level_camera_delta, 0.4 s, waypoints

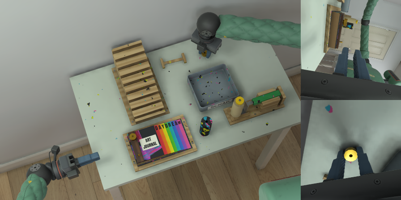R 159 1694 964, 0 100 0, 83 0 -56, 25. L -252 1625 510, 94 0 33, 0 -100 0, 12. Base. Camera 1708, -3 91 41, 100 4 0

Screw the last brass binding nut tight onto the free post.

R500440500500500500476 L500500500 B500500500
